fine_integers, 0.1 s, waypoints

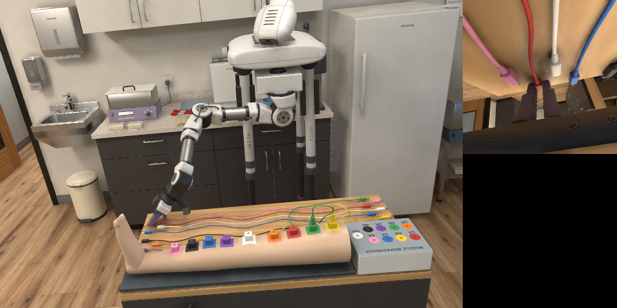R 627 -568 877, 1 -65 -76, 100 1 0, 11. Base. Camera 1872 -174 1712, -91 -4 -42, 0 100 -9
62721,-56751,87747,18044,18134,-6649,1071,0,0,0

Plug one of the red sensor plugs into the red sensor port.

62835,-55897,93186,19732,17199,-5188,0,23,2,-6
